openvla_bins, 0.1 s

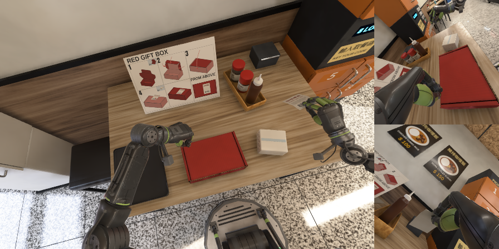R 470 -80 664, -18 -57 80, -37 -71 -60, 0, tips 15 39 124, 20 49 125, 4 51 124, -13 47 122, -27 49 109. L -1 80 684, 16 48 86, -83 54 -15, 0, tips 13 -42 123, 22 -50 125, 4 -51 125, -13 -51 122, -27 -53 110. Base. Camera 796, -11 -41 -90

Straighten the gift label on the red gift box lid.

128 129 127 128 128 128 0 128 128 128 128 128 128 128 128 128 128 128 128 128 128 128 128 129 127 128 128 128 0 128 128 128 128 128 128 128 128 128 128 128 128 128 128 128 120 132 128
